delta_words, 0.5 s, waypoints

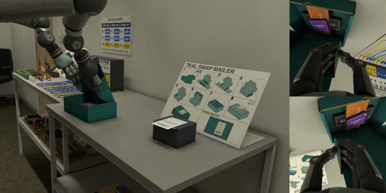R -196 214 1080, 31 82 48, -64 -20 74, 0, tips 0 -7 144, 23 6 146, 0 7 147, -23 7 147. L -330 214 1226, 51 82 25, -66 19 73, 0, tips 0 7 143, 23 -5 146, 0 -7 147, -23 -7 146. Base. Camera 367, 1 22 97, 100 -4 0

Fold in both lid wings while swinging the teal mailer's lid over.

R left 18 down 40 near 16 tipaway 16 tipright 17t500517491i500492497m500486493r500487494 L left 20 down 41 near 17 tipaway 15 tipright 17t500484492i500508497m500512495r500511495 B500500500
